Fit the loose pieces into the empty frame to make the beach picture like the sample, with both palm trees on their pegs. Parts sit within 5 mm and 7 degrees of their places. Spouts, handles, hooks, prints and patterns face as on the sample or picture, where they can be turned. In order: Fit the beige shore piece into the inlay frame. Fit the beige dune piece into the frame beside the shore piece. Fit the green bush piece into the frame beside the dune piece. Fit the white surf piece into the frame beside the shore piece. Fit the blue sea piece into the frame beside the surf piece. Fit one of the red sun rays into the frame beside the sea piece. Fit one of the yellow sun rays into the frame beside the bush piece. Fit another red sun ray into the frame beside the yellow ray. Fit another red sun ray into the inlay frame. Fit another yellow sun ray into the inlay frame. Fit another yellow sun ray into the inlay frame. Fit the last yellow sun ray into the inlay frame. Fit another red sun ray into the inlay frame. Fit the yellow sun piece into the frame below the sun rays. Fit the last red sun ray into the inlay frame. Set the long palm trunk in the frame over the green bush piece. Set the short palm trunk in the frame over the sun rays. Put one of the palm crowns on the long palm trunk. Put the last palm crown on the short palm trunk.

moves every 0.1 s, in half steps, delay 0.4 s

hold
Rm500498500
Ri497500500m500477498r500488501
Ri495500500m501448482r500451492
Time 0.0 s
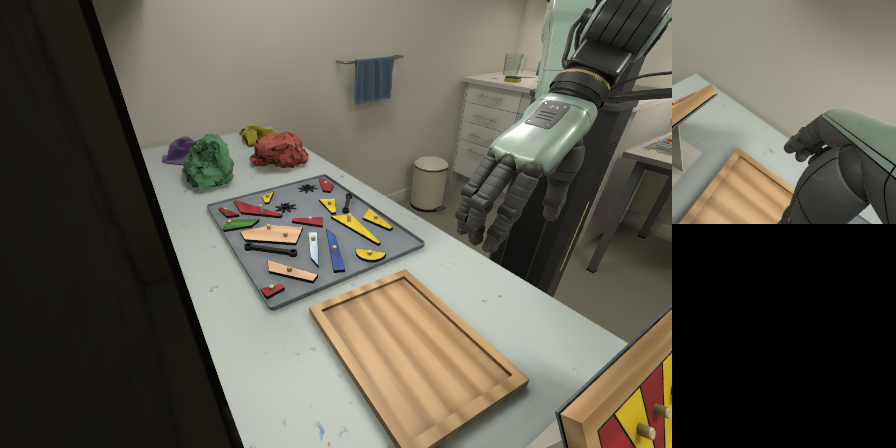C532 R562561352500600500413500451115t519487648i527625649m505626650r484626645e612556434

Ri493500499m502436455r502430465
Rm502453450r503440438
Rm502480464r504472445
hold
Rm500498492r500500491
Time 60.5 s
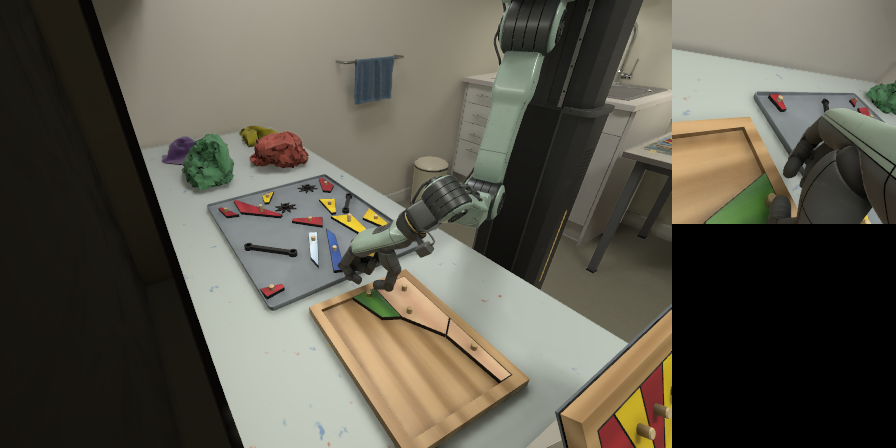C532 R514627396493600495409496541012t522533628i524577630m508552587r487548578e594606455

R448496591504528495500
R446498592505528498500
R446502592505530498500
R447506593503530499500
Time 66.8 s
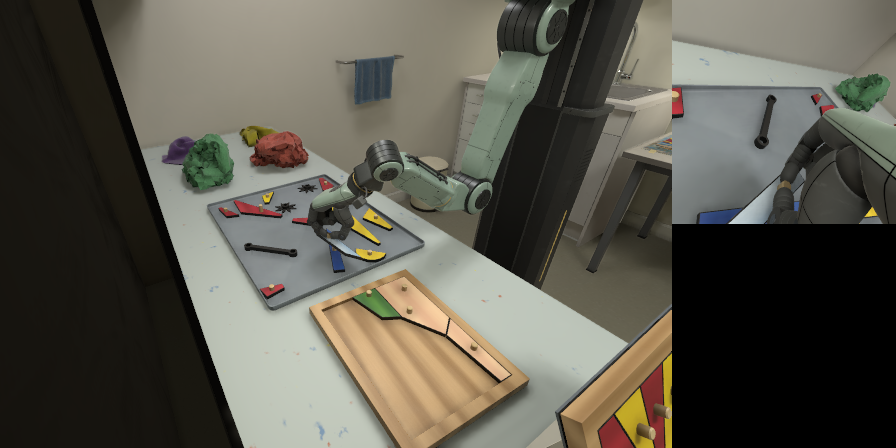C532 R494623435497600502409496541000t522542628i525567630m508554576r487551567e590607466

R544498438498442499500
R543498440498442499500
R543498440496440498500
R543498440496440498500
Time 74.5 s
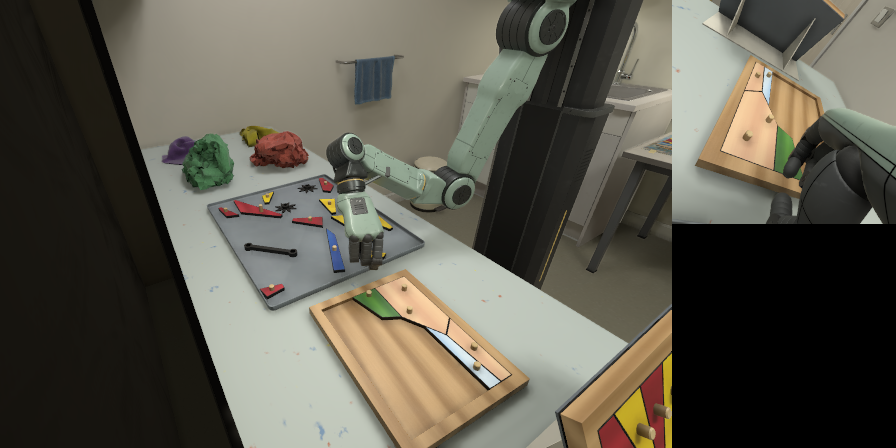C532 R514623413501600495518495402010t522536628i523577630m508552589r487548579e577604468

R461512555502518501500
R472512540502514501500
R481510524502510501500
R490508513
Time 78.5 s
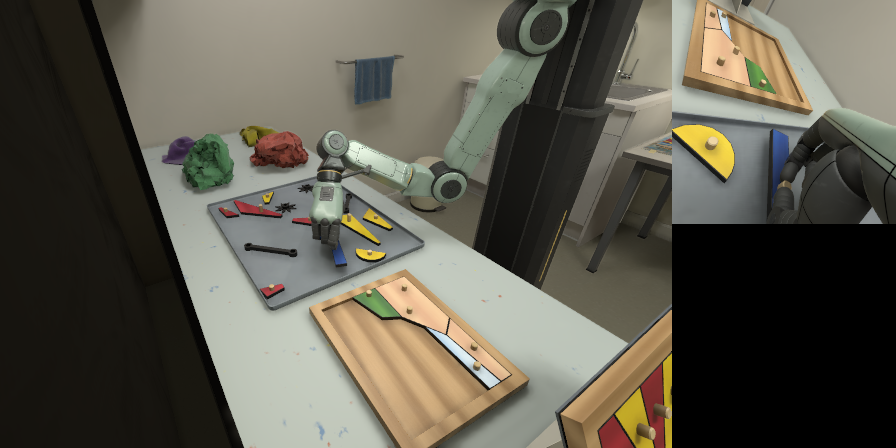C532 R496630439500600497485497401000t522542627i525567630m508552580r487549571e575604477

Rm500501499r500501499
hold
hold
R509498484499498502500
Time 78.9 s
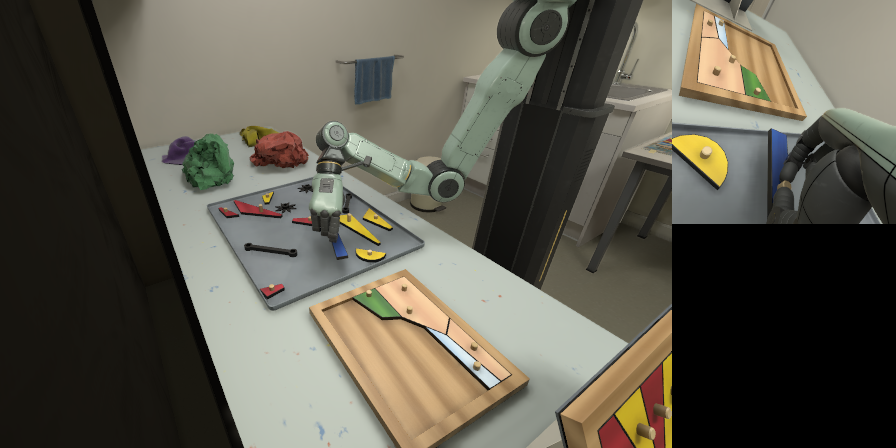C532 R496625440500600497485497401000t522542627i526567630m508553576r487550568e574603477

R519496465499496502500
R532494444499494502500
R541492428497494501500
R548492418497492501500
R551492415497490501500
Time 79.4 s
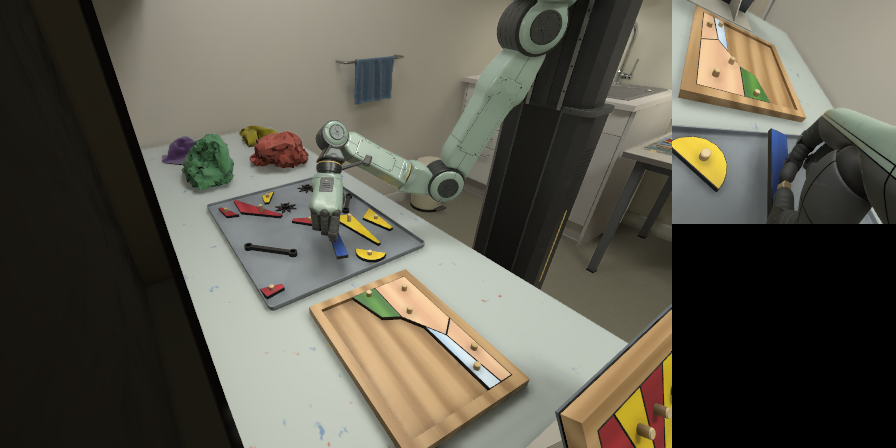C532 R496624438499600496486496401000t522542627i526567630m508554575r487551567e574603477

R552494413497492501500
R553496412497492501500
R553496412497490501500
R550496413497490501500
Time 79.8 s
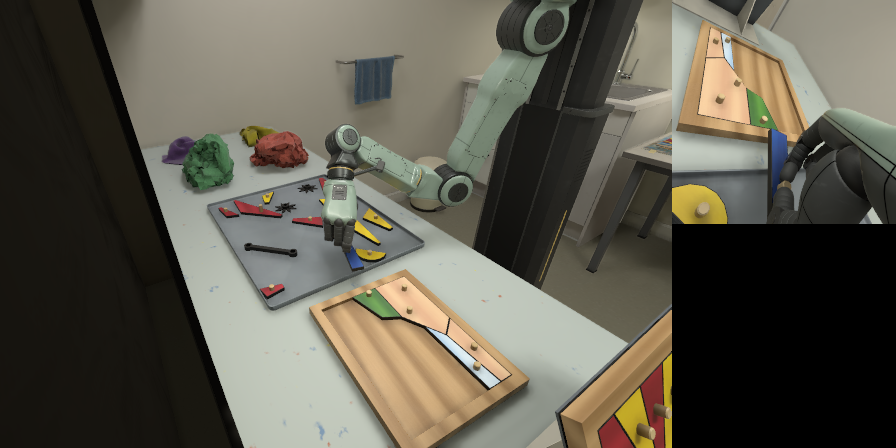C532 R505623423498600496491495401000t522542627i526567630m508554575r487551567e579605472

R551498411495492502500
R551500411495492502500
R550502413497490501500
R551502411498490499500
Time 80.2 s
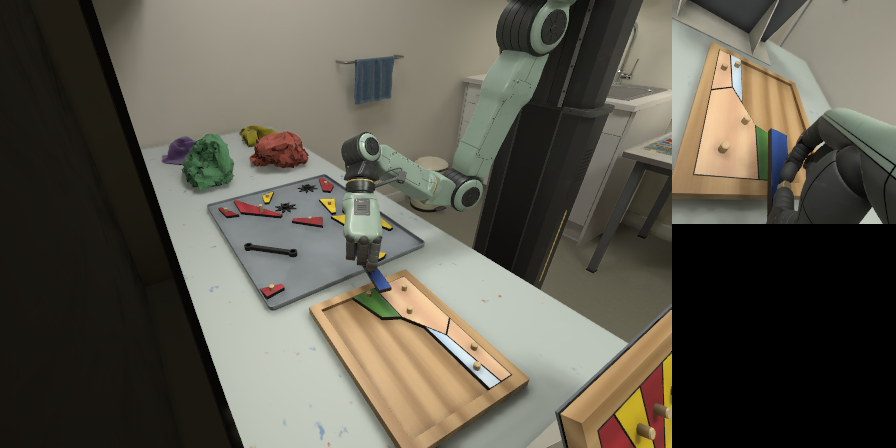C532 R517622403498600495498495400000t522542627i526567630m508554575r487551567e583606467

R551504411498492499500
R550504413498492499500
R545504419497492501500
R541506428497492501500
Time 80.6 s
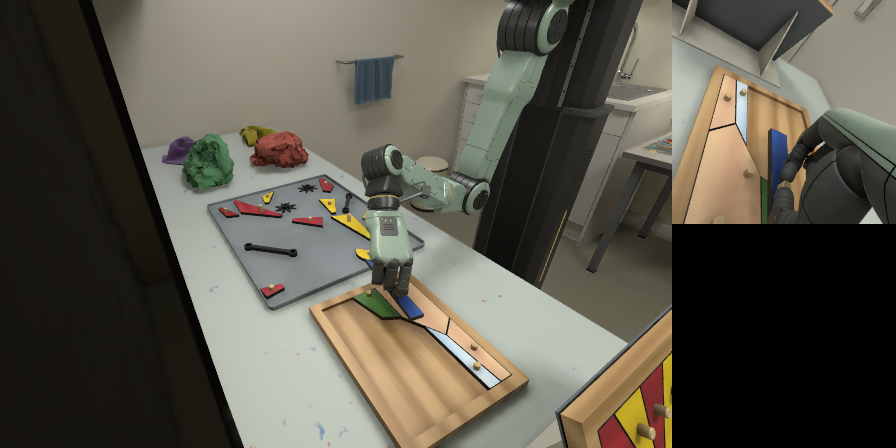C532 R528622383497600493505493400000t522542627i526567630m508554575r487551567e586605461

R531508443498494499500
R522510459498496499500
R513514475
R505518487
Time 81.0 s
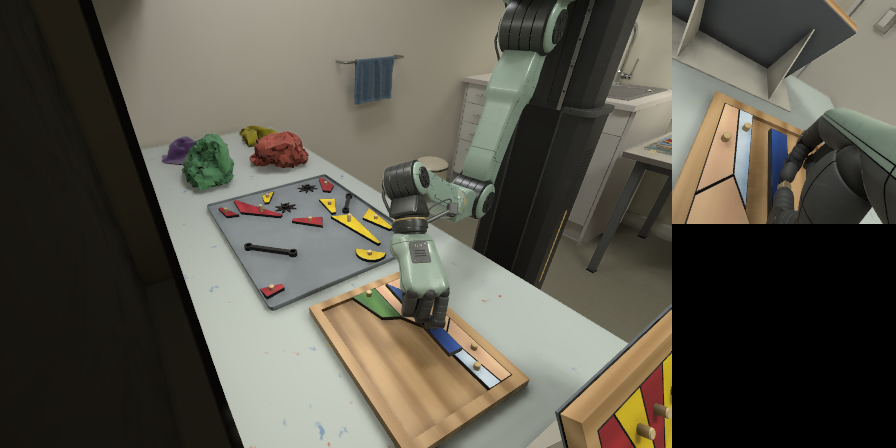C532 R539623364497600493512493401000t522542627i526567630m508554575r487551567e586604454

R502518494
R501516498
R500512500
R499508502
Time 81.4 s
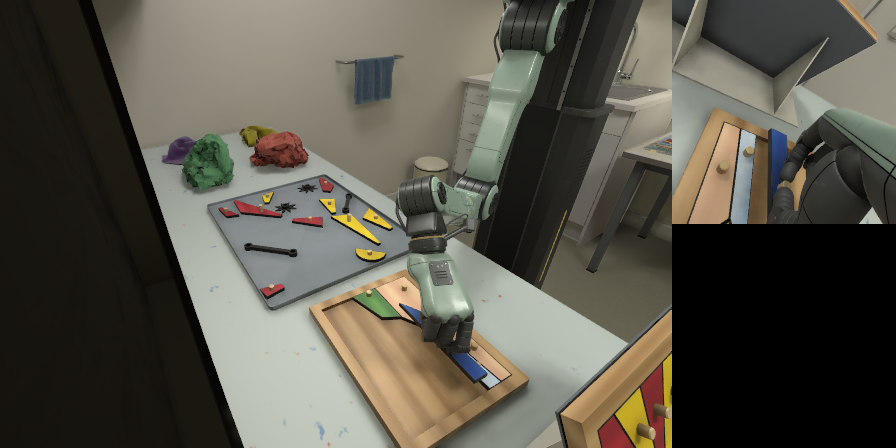C532 R545625354498600493515493401000t522542627i526567630m508554575r487551567e587603449

R499504502
hold
hold
hold
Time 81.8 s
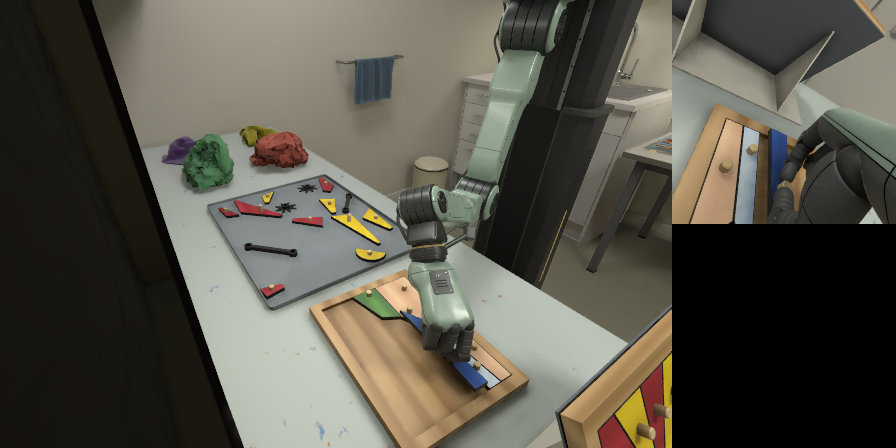C532 R545629353498600492515493401000t522542627i526567630m508554575r487551567e588603450

R501502498t502508497
R501506498500498500500
R501508498
R500508500
R500508500
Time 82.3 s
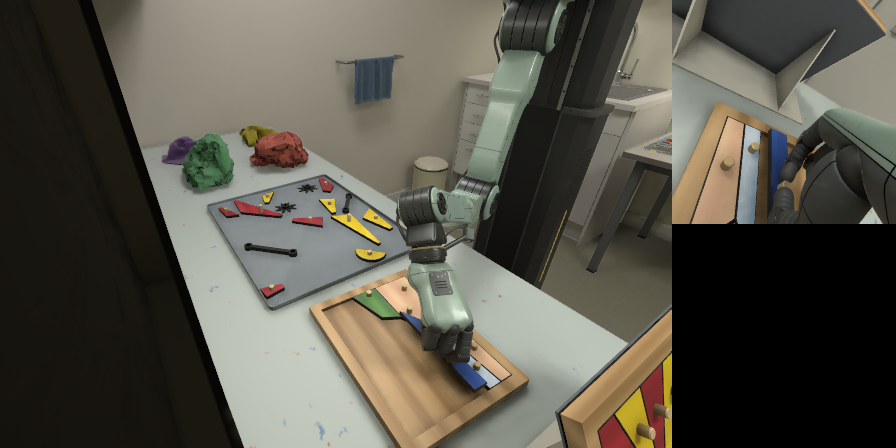C532 R545629354498600492515492401000t522542627i526567630m508554575r487551567e588603450

R500508500
R500506500
R500506500
R502506501
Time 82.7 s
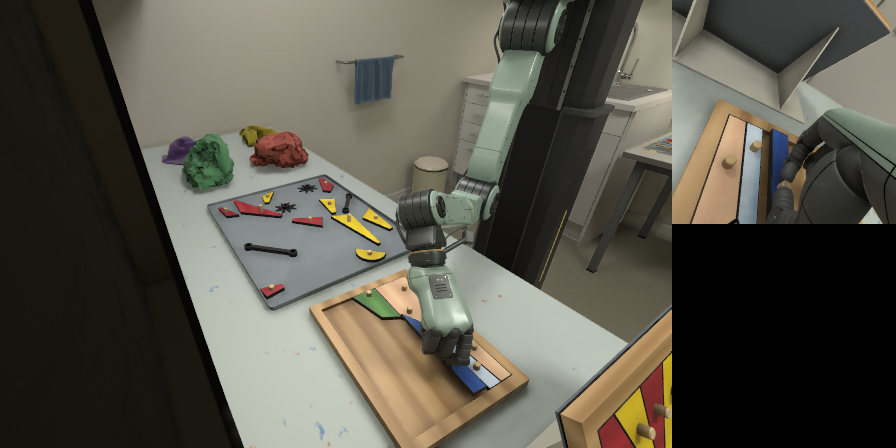C532 R545631353498600492516492402000t523542628i526567630m508554575r487551567e588603450

R508504501
R510502502
R508502501
R506502501
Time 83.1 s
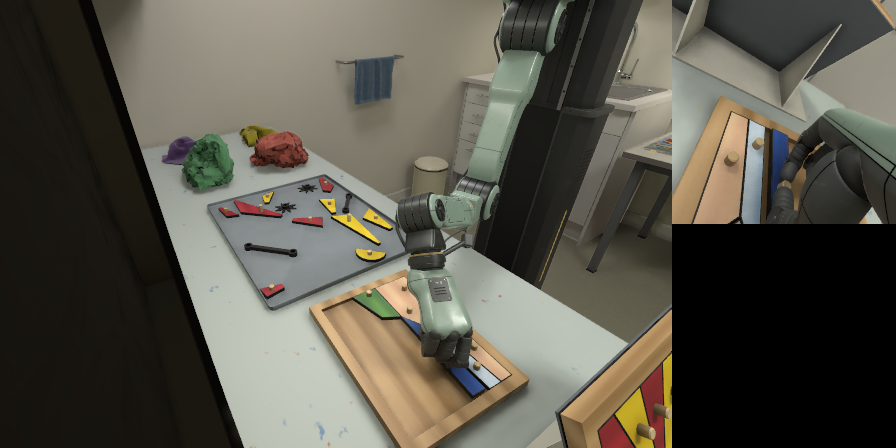C532 R545633353498600492516492402000t523542628i526567630m508554575r487551567e588603451

R502502501500502500500
hold
hold
hold
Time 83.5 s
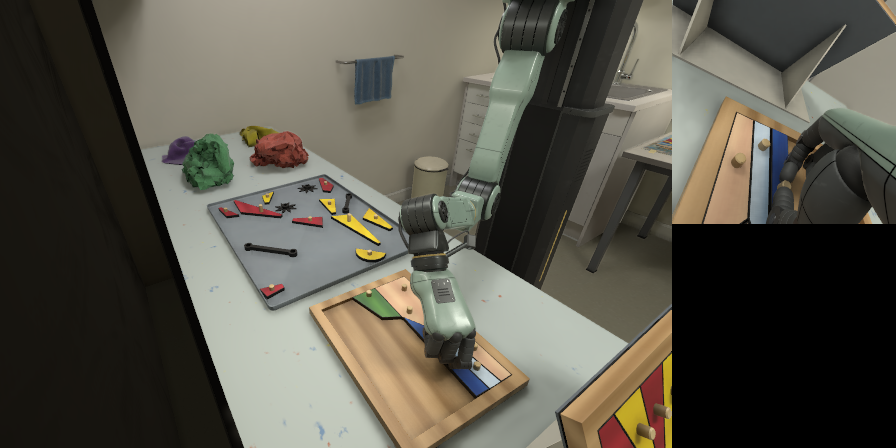C532 R547634354498600492516492402000t523542628i526567630m508554575r487551567e589604452

R500498500t501503499i500496498
R500496500t500499500i500499500
Ri500501500
hold
Rt500500499i500501500
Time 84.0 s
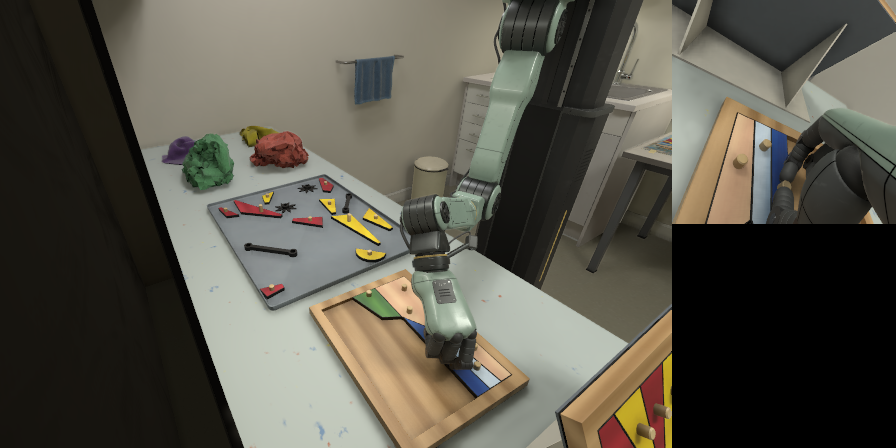C532 R547634354498600492515492401000t523542628i526567630m508554575r487551567e590604452

Rt500499500i500502500
R500498500t500494500i499506499m500500501r500499501
R500490500t500494501i499508500m500499506r500498506
R500482500t500496501i499506500m500498509
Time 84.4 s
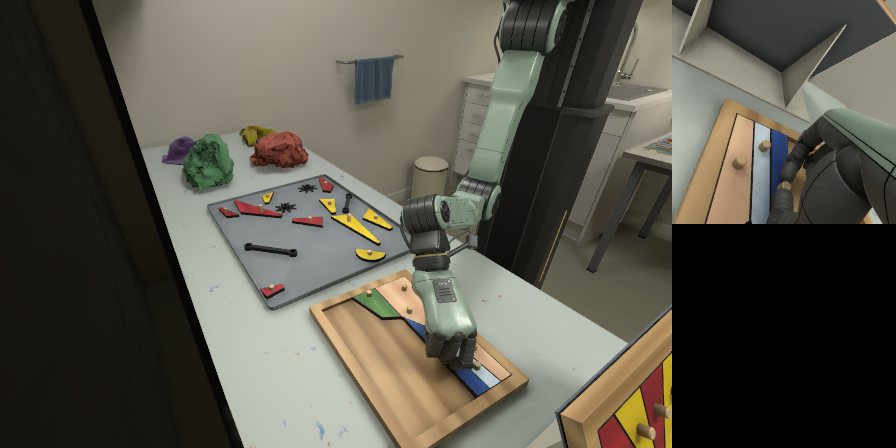C532 R547633354498600492515492401002t522540628i525569631m508554575r487551567e590604452

R500476500t500500501m500498509r500499507
R498472504i499500500m500500507r500499507
R487474514500506500500t500501500m500500505r500499506
R471480527500512500500
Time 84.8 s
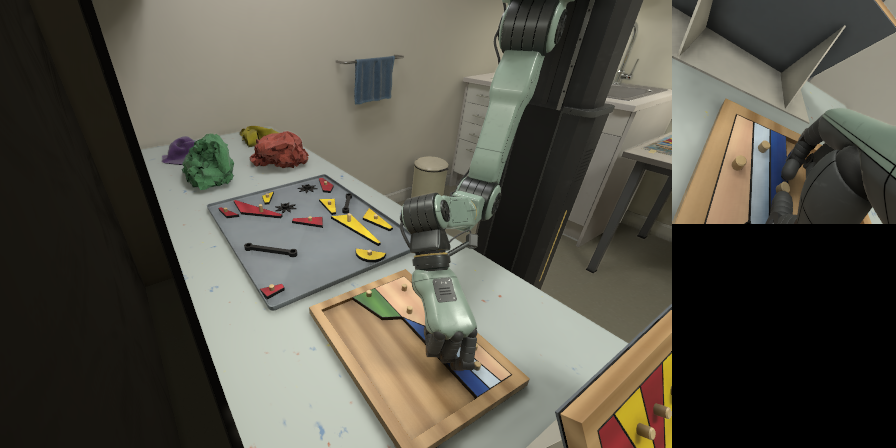C532 R547633354498600492515492401009t522536628i525574630m508554577r487550569e590604452

R454486546500518500500m500500502
R442490560501524498500r500500501
R434494570503528499500
R427496573503530499500
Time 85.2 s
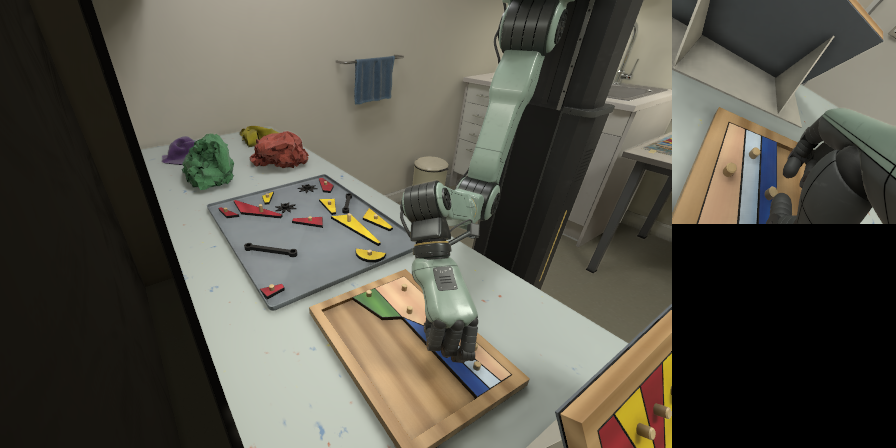C532 R546627355497600492513492401010t522536629i524577630m508552588r487548578e589604451

R424496576503530499500
R424498576503532499500
R425498575502532501500
R425498575502532501500
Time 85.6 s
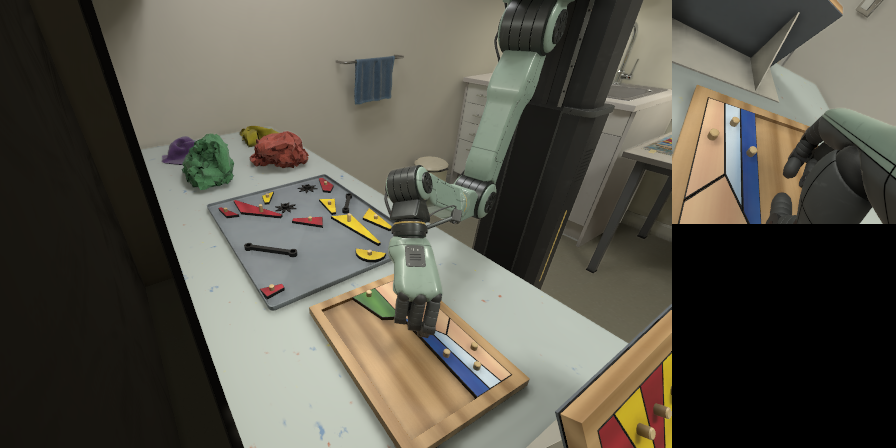C532 R534624367497600493496493400010t522536629i523577630m508552589r487548580e588605457

R427498575503532499500
R426498577503530499500
R424498576502530501500
R425498575502532501500
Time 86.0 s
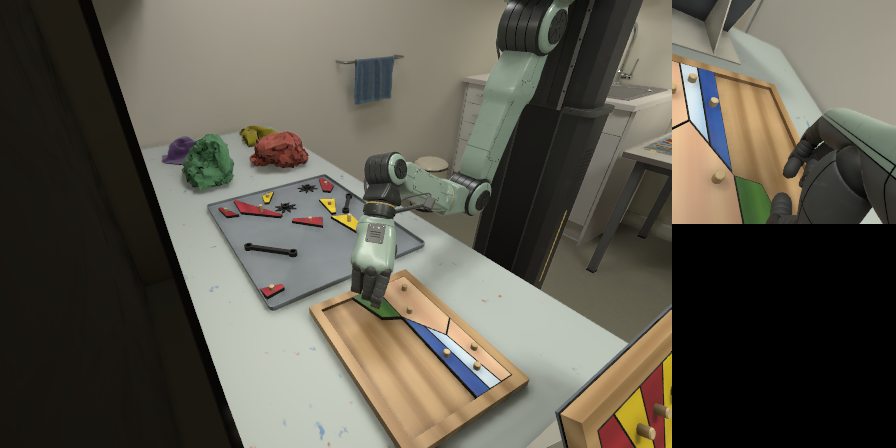C532 R517624385496600494472493404010t522536629i523577630m508552589r487548580e586606462

R425498575503532499500
R425498575501532498500
R425500575500530500500
R424500576502530501500
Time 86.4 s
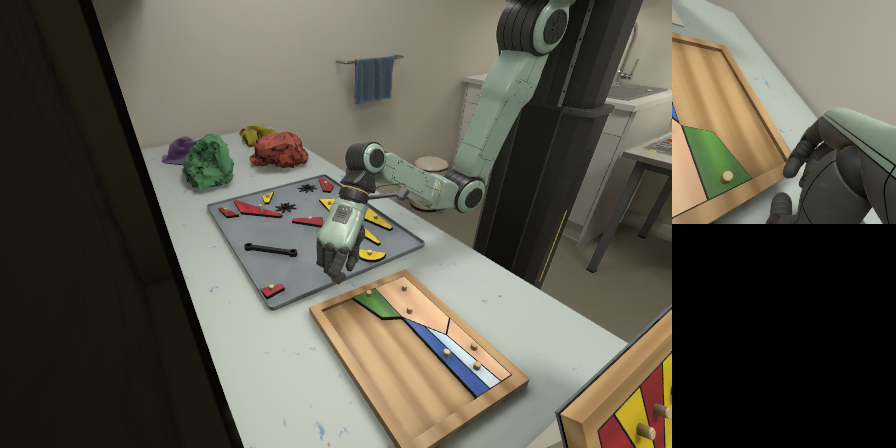C532 R500623402496600496450494414010t522536629i523577630m508552589r487548580e583605466

R427500575502532501500
R427500575502532501500
R425500575502532501500
R424500576500532500500
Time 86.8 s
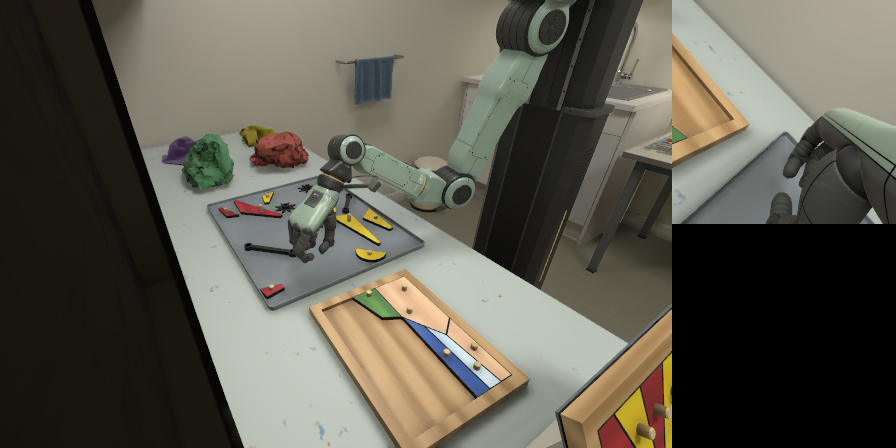C532 R483623419497600497430495428010t522536629i523577630m508552589r487548580e577604469

R425500575500532500500
R425502575502532501500
R425502575502530501500
R425502575502530501500
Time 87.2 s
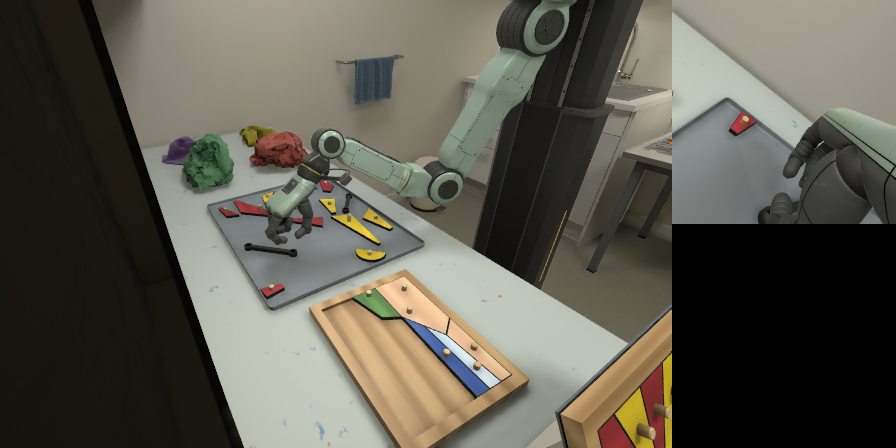C532 R467623436497600498415496448010t522536629i523577630m508552589r487548580e569601472

R425502575501532503500
R425502575501532503500
R425502575501532503500
R425502575501532503500
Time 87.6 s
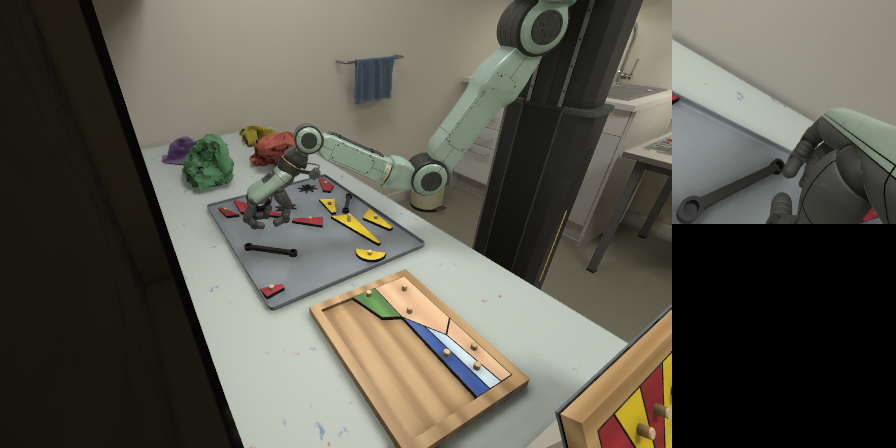C532 R450624453498600498405497470010t522536629i523577630m508552589r487548580e559596475

R426504573504530502500
R426504573504530502500
R431504566501528503500
R441506557501526503500
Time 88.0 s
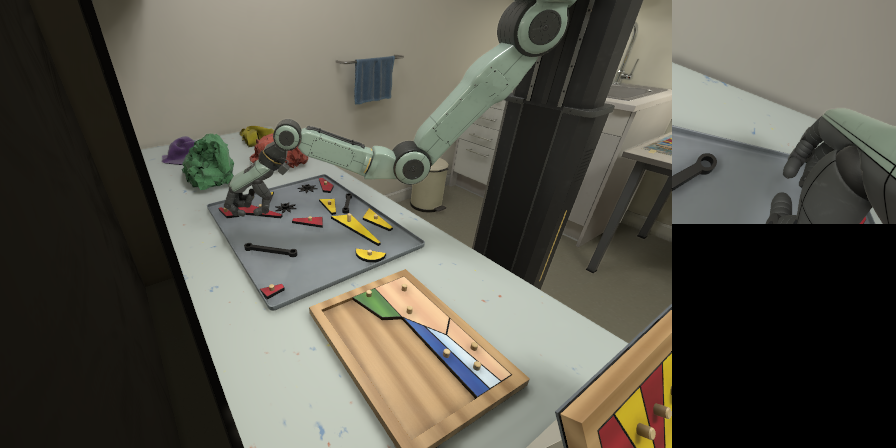C532 R433624470497600499400497494010t522536629i523577630m508552589r487548580e548588479

R453508545501520503500
R464508533501514503500
R477508518501510503500
R487508510502506501500
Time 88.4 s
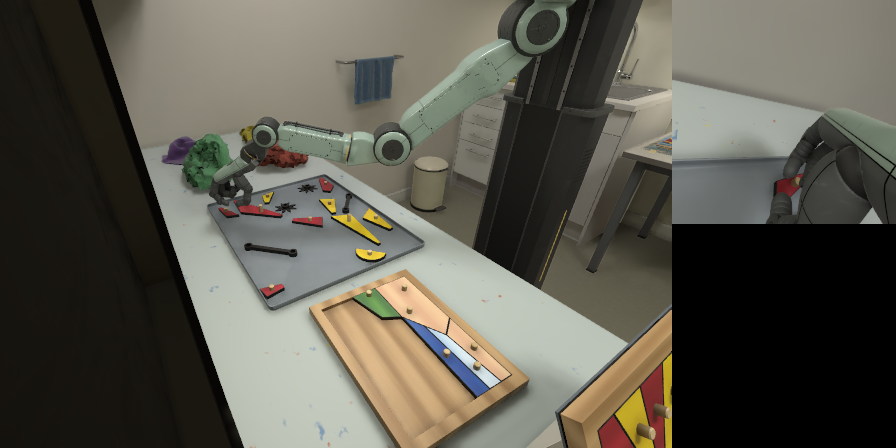C532 R417625487498600500401498516010t522536629i523577630m508552589r487548580e534575483

R495506502502502501500
hold
hold
hold
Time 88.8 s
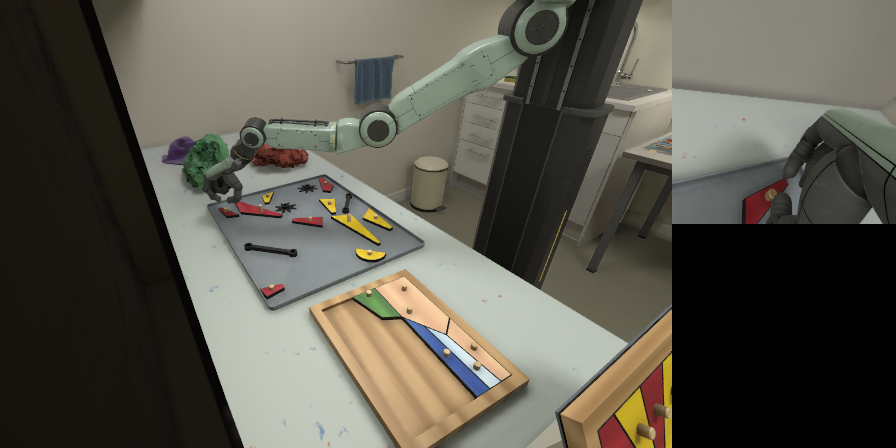C532 R409627495497600500404497528010t522536629i523577630m508552589r487548580e526564485

R500510500
R498520499
R498526499
R498526499
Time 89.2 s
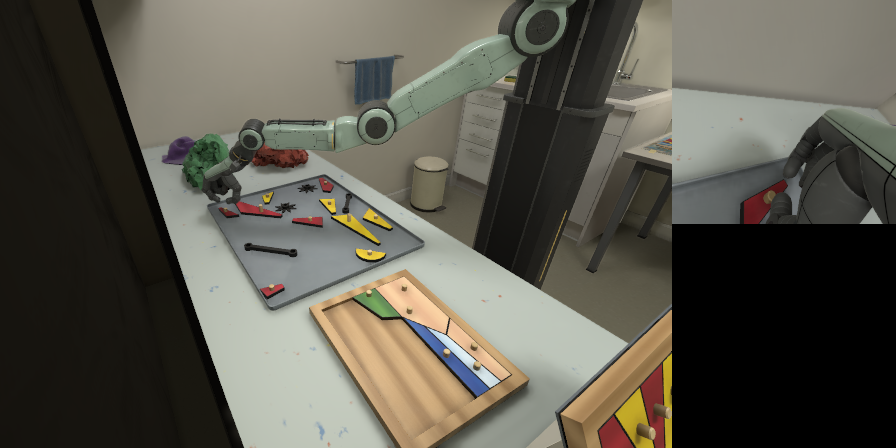C532 R408628496497600501404497529010t522536629i523577630m508552589r487548580e525563485

R500520500
R500514500
R500512500
R500506500
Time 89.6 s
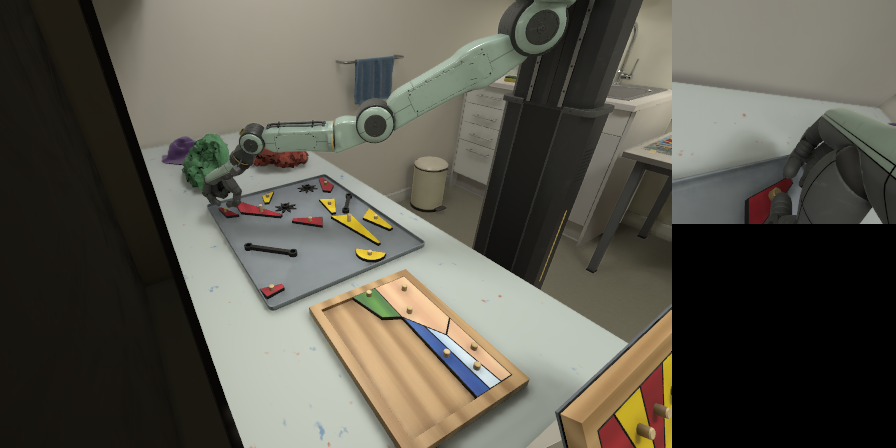C532 R408632496497600501404497529010t522536629i523577630m508552589r487548580e524561485

hold
hold
Rt500503500i500497500
Rt500504500i501495500
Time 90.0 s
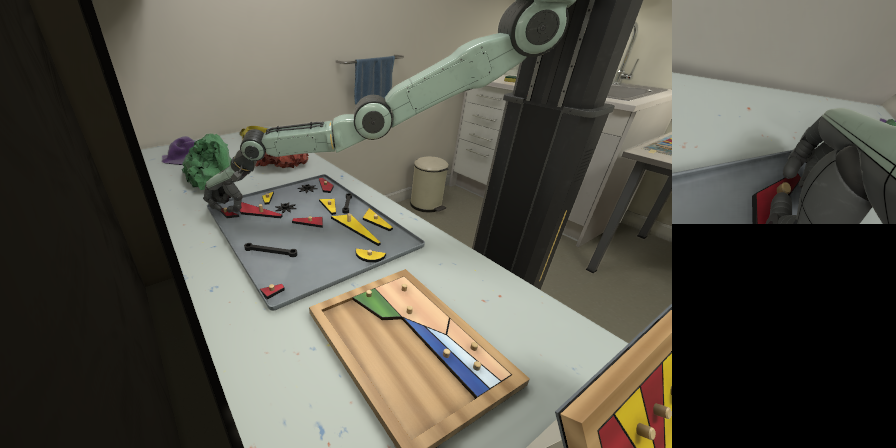C532 R408636496497600501404497529010t522536629i523577630m508552589r487548580e523559485

Rt500504500
Ri501495500
Ri500495500
Rt500501500i500495500
Rt500503500i500498500
Rt500501499i500499499
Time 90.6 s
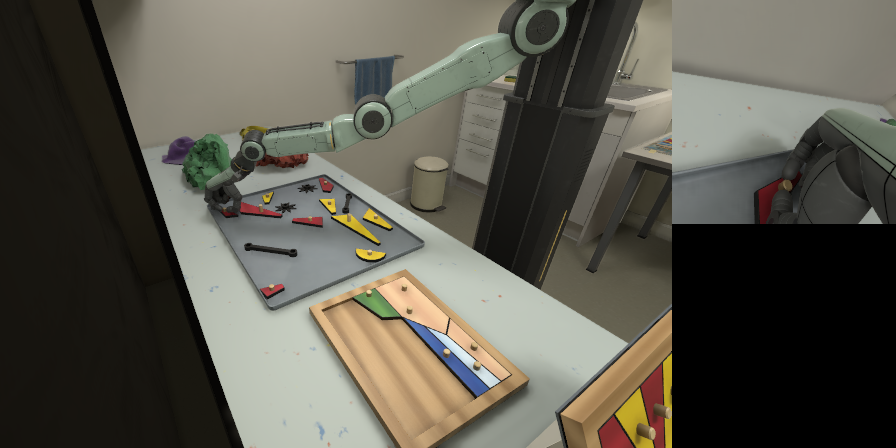C532 R408636496497600501404497529004t522539629i524573631m508552589r487548580e523559485

Rt501504497i501496497m500500497r500500497
Rt501507496i502492496m500500496r500500496
R500498500
R500494500t500508497i501492497m500500496r500500496
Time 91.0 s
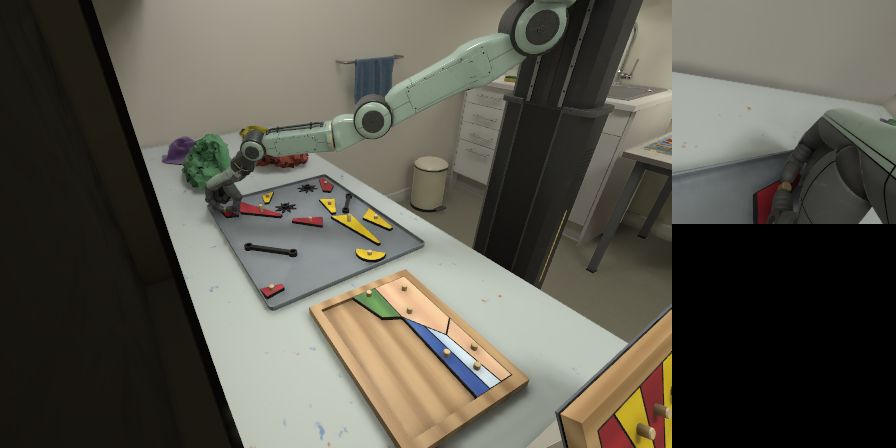C532 R407636496497600501404497529001t522540629i524568631m508552589r487548580e523559485

R500488500m500500496
R500480500m500500496r500500497
R500474500t501508497m500500496r500501497
R500468500
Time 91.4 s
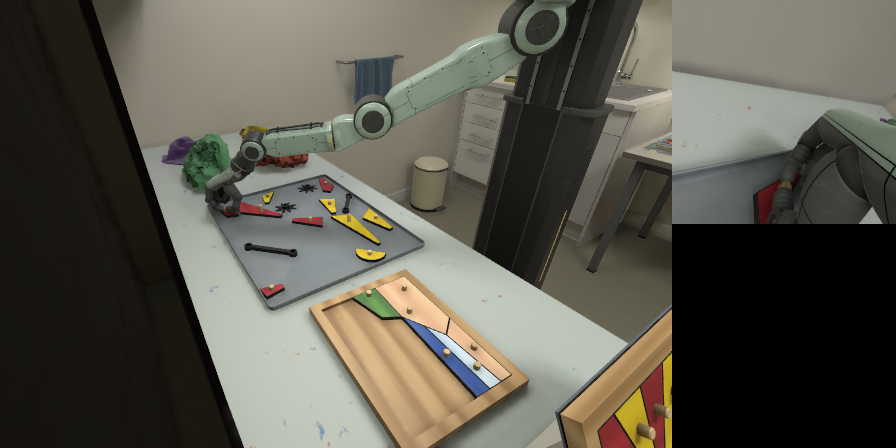C532 R407636496497600501404497529000t523541628i525567630m508552586r487548576e523559485

R500466500m500500496r500501497
R500470500
R500478500m500501497r500501497
R500486500
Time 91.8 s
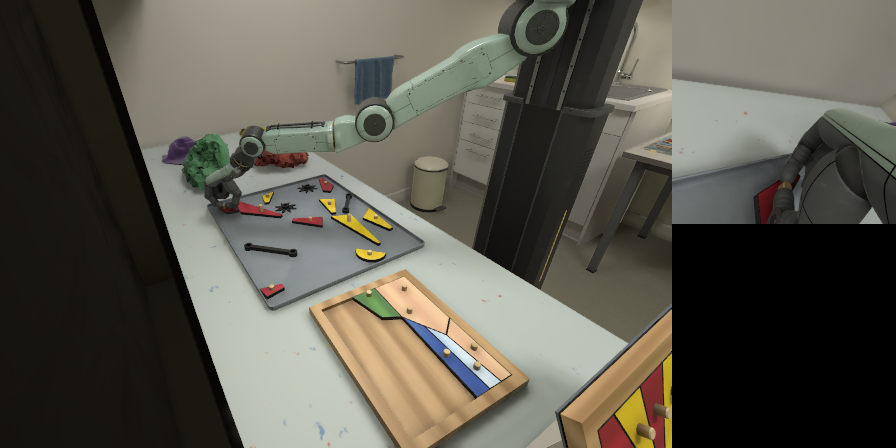C532 R407632496497600501404497529000t522542628i525567631m508552581r487549572e524561485

R500492500
Rt502508497m500501499r500502499
hold
hold
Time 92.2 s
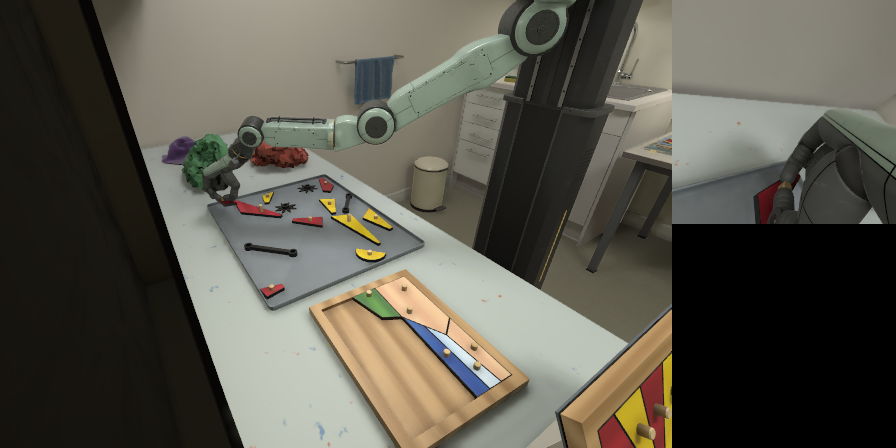C532 R407625496497600501404497529000t522542628i525567631m508553577r487550569e525563485

R508498492500496500500
R519496482500488500500
R534494467499478502500
R546490454499470502500
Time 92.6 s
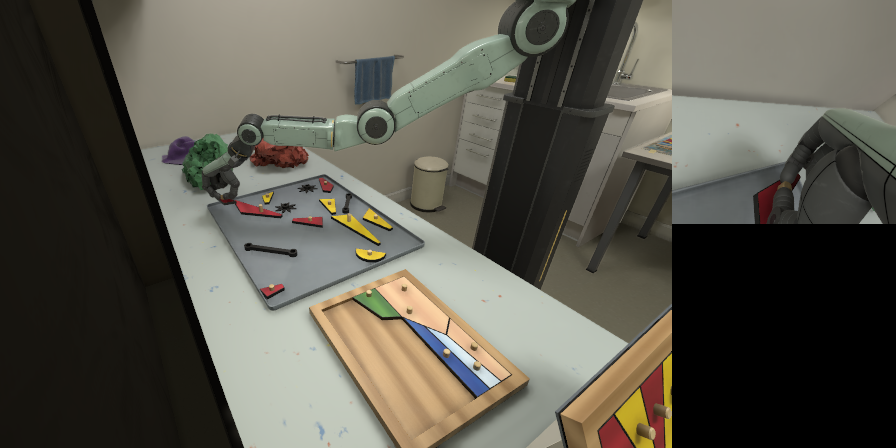C532 R407624496497600501404497529000t522542628i525567631m508554576r487552567e525563485

R557490442500462500500
R565488434498456499500
R573490425498450499500
R582490415498444499500
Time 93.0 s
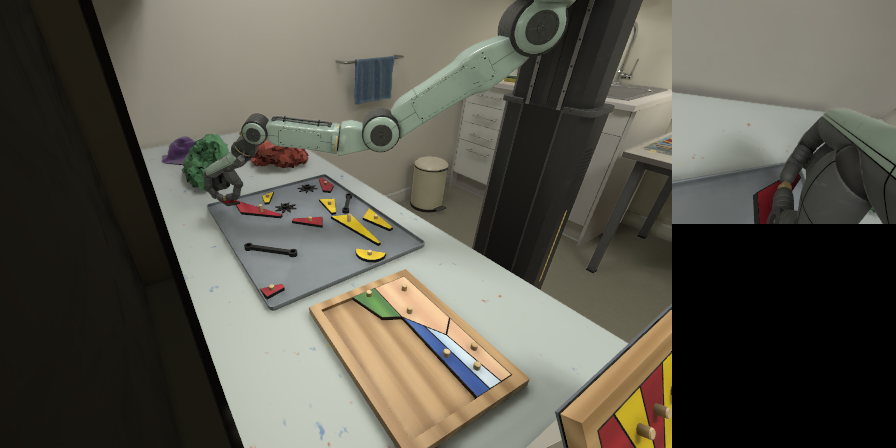C532 R411624492496600501402496520000t522542628i525567631m508554575r487552567e530570484

R585490412498442499500
R585492412498440499500
R585496412496440498500
R585498412497442497500
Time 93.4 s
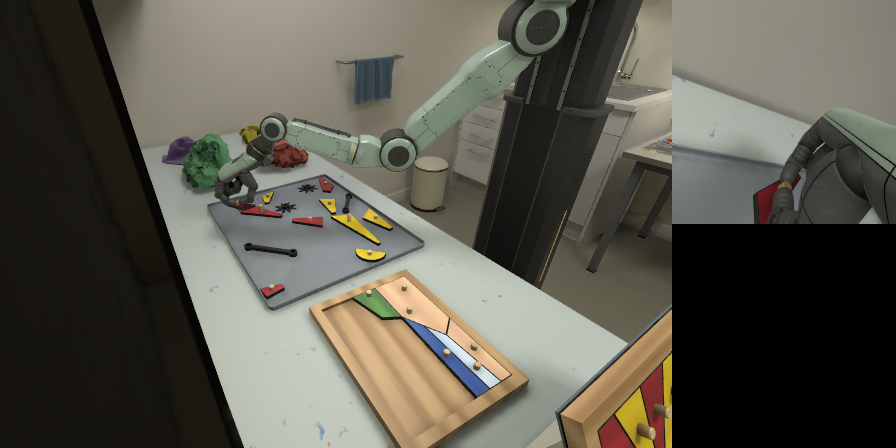C532 R426621477495600500401495488000t522542628i525567631m508554575r487552567e542583482

R582500415499444497500
R577502420499446497500
R568504431497452497500
R555504441497460497500
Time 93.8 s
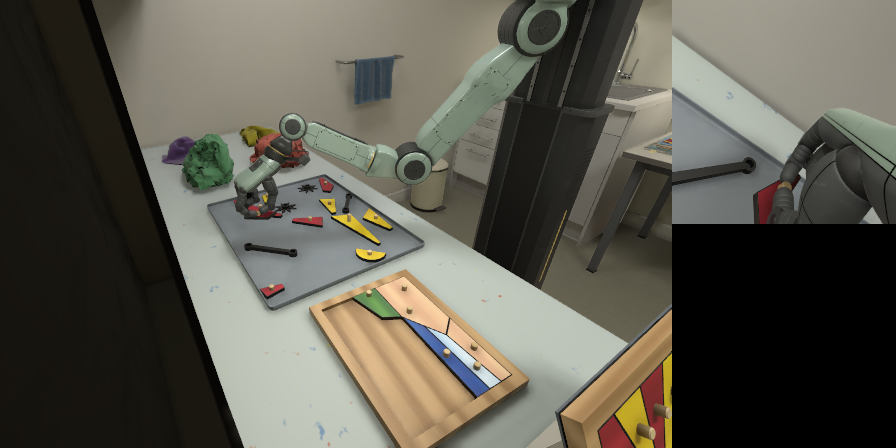C532 R445619458495600497416494446000t522542628i525567631m508554575r487552567e552591480

R543504455499470497500
R531502468499478497500
R520500478499486497500
R509500489498492499500
